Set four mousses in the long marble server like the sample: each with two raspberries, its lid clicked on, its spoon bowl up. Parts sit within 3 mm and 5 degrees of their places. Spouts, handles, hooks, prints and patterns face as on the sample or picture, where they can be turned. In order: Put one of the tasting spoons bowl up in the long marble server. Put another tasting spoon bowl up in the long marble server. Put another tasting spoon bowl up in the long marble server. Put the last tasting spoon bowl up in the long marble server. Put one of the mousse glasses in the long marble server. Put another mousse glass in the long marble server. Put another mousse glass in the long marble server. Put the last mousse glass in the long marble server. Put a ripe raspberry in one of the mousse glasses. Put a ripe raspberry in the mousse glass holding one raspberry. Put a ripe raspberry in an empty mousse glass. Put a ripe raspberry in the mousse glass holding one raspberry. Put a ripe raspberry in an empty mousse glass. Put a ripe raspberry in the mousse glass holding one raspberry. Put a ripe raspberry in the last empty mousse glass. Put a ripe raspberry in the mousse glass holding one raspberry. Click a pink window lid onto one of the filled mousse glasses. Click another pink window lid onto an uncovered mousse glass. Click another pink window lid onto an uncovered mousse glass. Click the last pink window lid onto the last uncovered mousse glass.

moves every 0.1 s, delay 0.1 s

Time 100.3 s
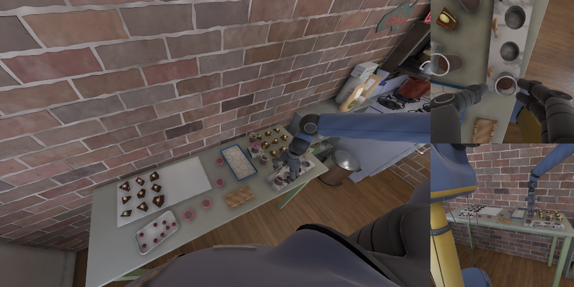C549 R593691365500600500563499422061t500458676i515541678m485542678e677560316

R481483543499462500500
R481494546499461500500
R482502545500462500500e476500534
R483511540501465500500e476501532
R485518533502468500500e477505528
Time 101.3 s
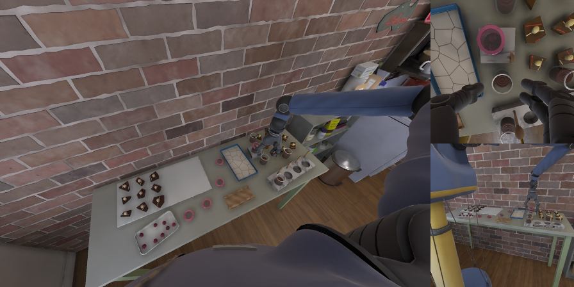C549 R579694399501600499598500519073t500452676i515547678m485547678e658559343

hold
hold
R499510499t500508500i500492500m500492500
R498520499501501501500t500512500i500488500m500488500
R499521498t500512500i500488500m500488500
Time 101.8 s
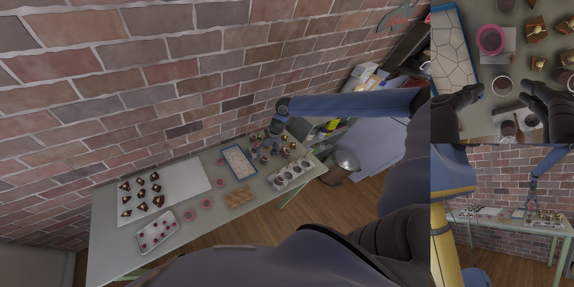C549 R579696399500600500598500520070t500453676i515546678m485546678e657561344

R499515498t500502500i500499500m500499500
R499507498t500504500i500497500m500497500
R499501499i500497500m500496500
Rt500505500
Ri500496500m500495500
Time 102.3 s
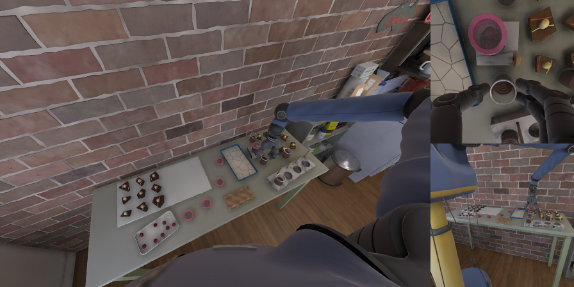C549 R579704399500600500598500519047t500465676i515535678m485535678e656564344

Ri500499500m500497499
Rt500507498i500496499m500494498
Rt500512497i500493499m500491498
Ri500493498
R499496499t500512497i500492498m500490498
R500487499500501500500
R500475498500503500500m500489497
R502461496500511500500m500489498
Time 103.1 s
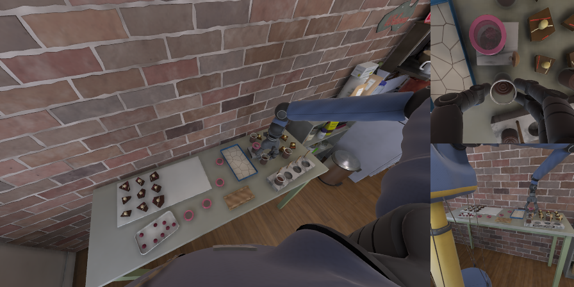C549 R579702399499600500598500518043t500467676i515532677m485534678e657563343

R505450493500519500500e512483487
R509445490500525499500e515481483
R514448486499528500500e518483479
R526465476499528500500
R538482467499529500500
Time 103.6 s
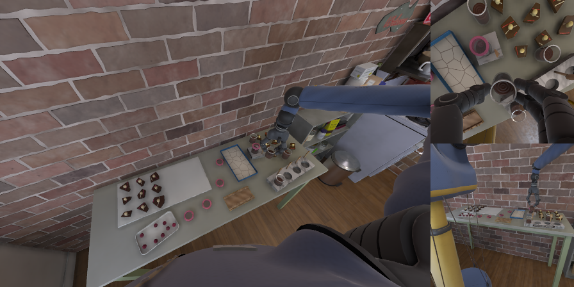C549 R583677395500600501598501482043t500467676i515532677m485533678e665554334

R545492462499528500500
R545500461499527499500
R537514466499527499500
R529528473500528500500
R519535482500524500500e508505482
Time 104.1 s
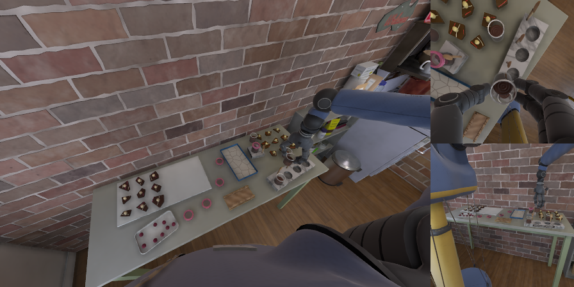C549 R604673379500600501579500438043t500467676i515532677m485533678e681555309

R510535490500518499500e501505497
R504528496500511499500e498505504
R502520497500506500500
R500508497
hold
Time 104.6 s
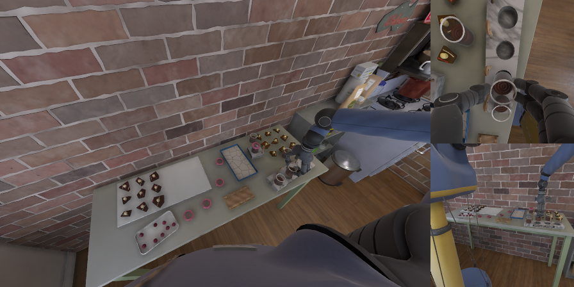C549 R612693372500600500552500414043t500467676i515532677m485533678e682558306

hold
R499498499
hold
hold
hold
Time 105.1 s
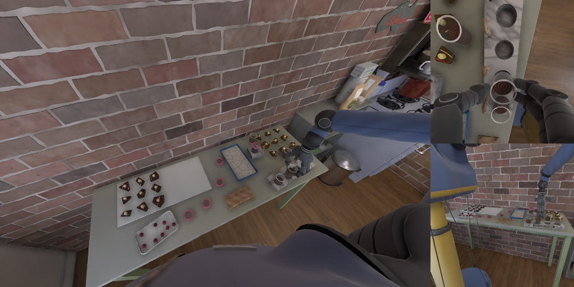C549 R612693372500600500551500414043t500467676i515532677m485533678e682558306

hold
R500503500
R500509500499500500500
R499512500
R499512500
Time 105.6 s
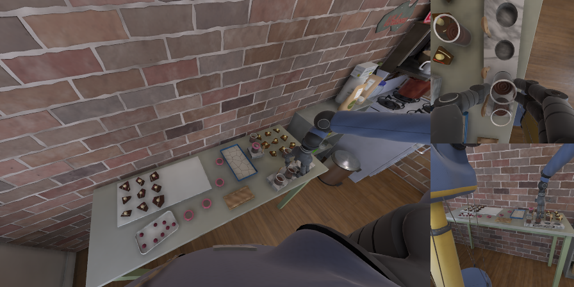C549 R612695372500600500551500414043t500467676i515532677m485533678e681559307

R500511499
R499509498
R499504499
R499500499
hold
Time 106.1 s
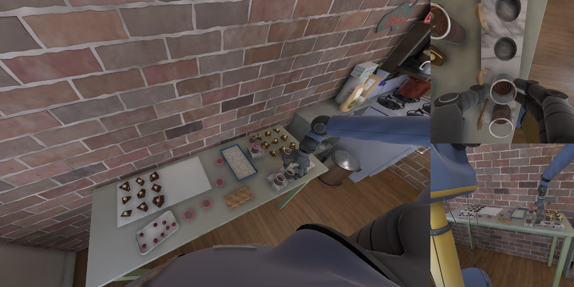C549 R612702372500600499552499414043t500467676i515532677m485533678e680561309

hold
Rt500509498i500495499m500492498
R499499499500501500500t500503500i500498500m500497500
Rt500499500i500501500m500501500
R499496499t500498500i500502500m500502500
R499484499500499500500t500497500i500503500m500503500
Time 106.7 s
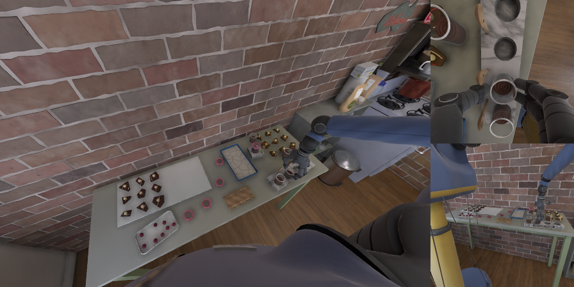C549 R612702373500600499551499414046t500466677i515533678m485535679e680561309

R499470500t500496500i500504500m500504500
R501458508500504500500t500488500i500512500m500511500
R504455520500510499500t500488500i500512500m500511500
R508470538500519499500e493491517
R512489554500527499500t500496500e486495530
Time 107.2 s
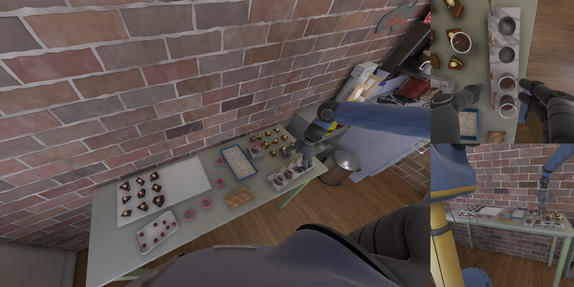C549 R613686377500600500545500411066t500455677i515543678m485544679e682557306

R513497563500531499500
R513500560500530499500
R511508549501525499500
R509517536502520499500
R505522519502511499500
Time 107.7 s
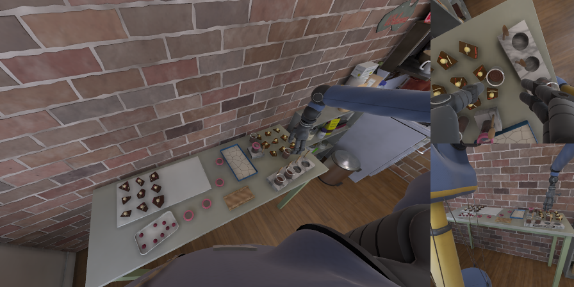C549 R620686409500600499491499400073t500452677i515547678m485548679e673557323

R501521505
R500513499
R500504498501500500500
hold
hold
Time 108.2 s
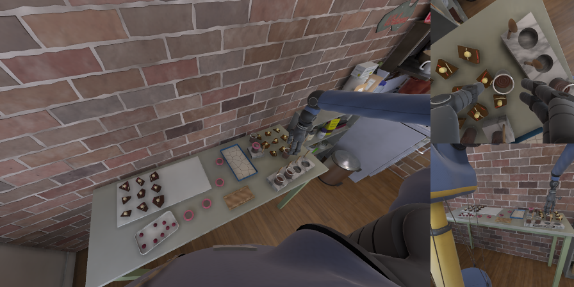C549 R622694413500600500485500401073t500451677i515547678m485548679e669561328

hold
R499509498t500504500i500496500m500496499e497502504
R499520497t500512500i500488500m500488499e494506508
R500520498t500512500m500488500
R499515499t500512500i500488500m500488500
R499508498t500503500i500498500m500498500
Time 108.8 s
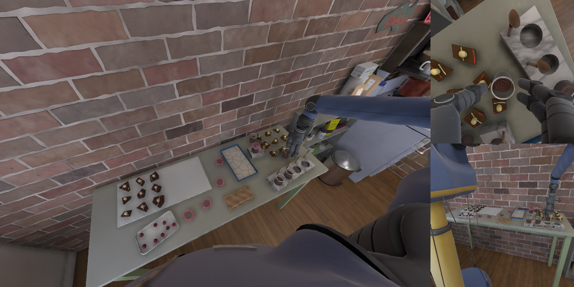C549 R622701413500600500485500401055t500461677i515538678m485539678e668563329

Rt500506498i500495499m500495499
Rt500510497i500493498m500492498
Rt500512497i500491498m500491498
Rm500491499
Ri500492499
hold
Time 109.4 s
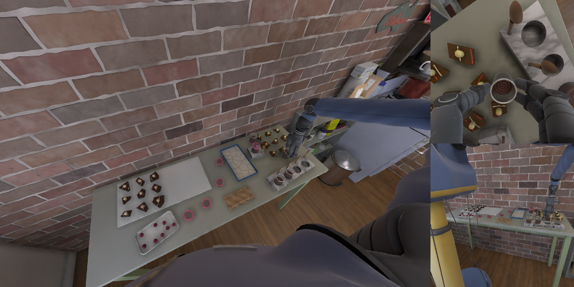C549 R622704412500600500485500401044t500467676i515533677m485534678e668564330

Rm500491498
R500496498
R500485498500499500500
R499471498500497500500
R499455496500492500500
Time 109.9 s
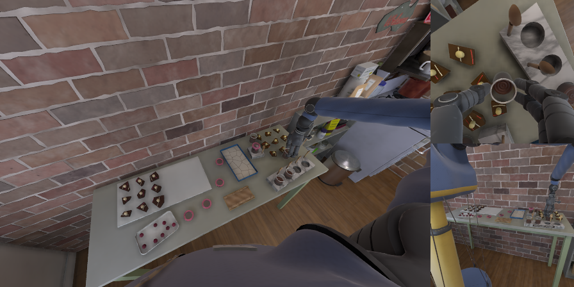C549 R622702412500600500486500401044t500467676i515533678m485534678e668563329

R500443493500487500500
R502439487500484500500
R504443478499482500500e515482476
R509461461499481500500
R513484448499481500500
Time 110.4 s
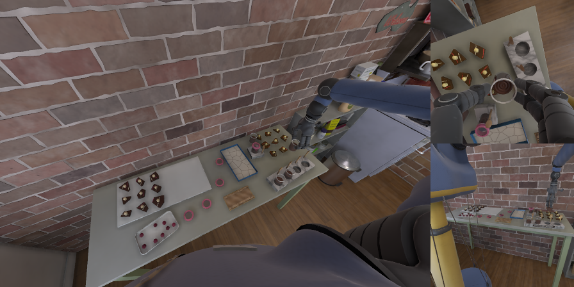C549 R623673407500600501510501401044t500467676i515533678m485534678e676554317

R514511447499480500500
R512532456499480500500
R507542473499483500500
R502542488499487500500
R500533495500492500500
